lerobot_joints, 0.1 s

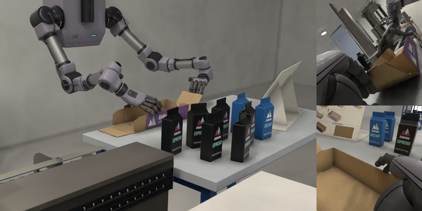R joints 24 -8 91 32 -80 -4, 585 -68 866, -12 54 -83, 94 34 8, 96, tips 15 -38 106, 29 132 105, 5 133 106, -19 133 102, -45 125 81. L joints 31 29 65 96 -83 -79, 587 297 867, 22 -54 -81, -30 76 -58, 16, tips 16 -33 124, 22 -63 125, 5 -65 125, -12 -64 122, -32 -64 109. Torso joints 426. Base. Camera 1880 -1417 1354, -65 72 -24, 74 67 3
{"right_j1.pos": 23.6, "right_j2.pos": -8.0, "right_j3.pos": 90.7, "right_j4.pos": 32.1, "right_j5.pos": -80.4, "right_j6.pos": -4.3, "right_grip.pos": 100, "right_thumb_x.pos": 15.1, "right_thumb_y.pos": -38.0, "right_thumb_z.pos": 106.3, "right_index_x.pos": 29.0, "right_index_y.pos": 132.1, "right_index_z.pos": 104.8, "right_middle_x.pos": 5.0, "right_middle_y.pos": 132.6, "right_middle_z.pos": 105.8, "right_ring_x.pos": -19.0, "right_ring_y.pos": 133.0, "right_ring_z.pos": 101.6, "right_little_x.pos": -45.0, "right_little_y.pos": 125.3, "right_little_z.pos": 81.3, "left_j1.pos": 30.9, "left_j2.pos": 28.8, "left_j3.pos": 64.8, "left_j4.pos": 95.9, "left_j5.pos": -83.3, "left_j6.pos": -79.3, "left_grip.pos": 17, "left_thumb_x.pos": 15.7, "left_thumb_y.pos": -32.9, "left_thumb_z.pos": 123.5, "left_index_x.pos": 21.9, "left_index_y.pos": -63.1, "left_index_z.pos": 124.7, "left_middle_x.pos": 5.0, "left_middle_y.pos": -64.9, "left_middle_z.pos": 125.1, "left_ring_x.pos": -12.3, "left_ring_y.pos": -63.9, "left_ring_z.pos": 122.0, "left_little_x.pos": -31.7, "left_little_y.pos": -64.3, "left_little_z.pos": 109.3, "t1.pos": 426.2, "forward.pos": 0.0, "left.pos": 0.0, "turn_left.pos": 0.0}

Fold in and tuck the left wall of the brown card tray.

{"right_j1.pos": 22.7, "right_j2.pos": -8.5, "right_j3.pos": 90.0, "right_j4.pos": 31.4, "right_j5.pos": -80.4, "right_j6.pos": -3.0, "right_grip.pos": 100, "right_thumb_x.pos": 14.3, "right_thumb_y.pos": -34.9, "right_thumb_z.pos": 108.3, "right_index_x.pos": 29.5, "right_index_y.pos": 132.1, "right_index_z.pos": 104.7, "right_middle_x.pos": 5.0, "right_middle_y.pos": 127.5, "right_middle_z.pos": 108.8, "right_ring_x.pos": -19.0, "right_ring_y.pos": 132.3, "right_ring_z.pos": 102.2, "right_little_x.pos": -44.0, "right_little_y.pos": 124.1, "right_little_z.pos": 83.3, "left_j1.pos": 31.3, "left_j2.pos": 27.0, "left_j3.pos": 64.3, "left_j4.pos": 97.5, "left_j5.pos": -84.4, "left_j6.pos": -80.6, "left_grip.pos": 10, "left_thumb_x.pos": 15.6, "left_thumb_y.pos": -39.0, "left_thumb_z.pos": 121.3, "left_index_x.pos": 21.9, "left_index_y.pos": -58.6, "left_index_z.pos": 124.0, "left_middle_x.pos": 5.0, "left_middle_y.pos": -63.1, "left_middle_z.pos": 125.0, "left_ring_x.pos": -12.6, "left_ring_y.pos": -63.5, "left_ring_z.pos": 122.0, "left_little_x.pos": -31.5, "left_little_y.pos": -64.1, "left_little_z.pos": 109.3, "t1.pos": 425.5, "forward.pos": 0.1, "left.pos": 0.0, "turn_left.pos": 0.0}
